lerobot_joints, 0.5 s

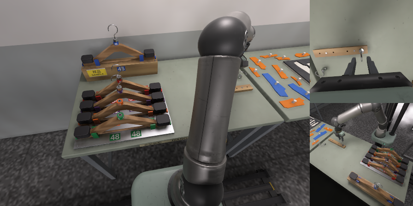R joints 8 35 -38 87 22 66 129, 505 -314 132, 0 0 -100, -1 100 0, 32. Torso joints 422. Base. Camera 7 138 627, 61 -10 -79, -16 -99 0
{"j1.pos": 8.3, "j2.pos": 34.7, "j3.pos": -37.9, "j4.pos": 86.7, "j5.pos": 22.2, "j6.pos": 66.2, "j7.pos": 129.2, "grip.pos": 29, "t1.pos": 422.3, "forward.pos": 0.0, "left.pos": 0.0, "turn_left.pos": 0.0}

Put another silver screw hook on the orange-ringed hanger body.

{"j1.pos": 9.1, "j2.pos": 36.8, "j3.pos": -36.7, "j4.pos": 88.7, "j5.pos": 23.9, "j6.pos": 62.6, "j7.pos": 127.6, "grip.pos": 29, "t1.pos": 422.4, "forward.pos": 0.0, "left.pos": 0.1, "turn_left.pos": 0.0}
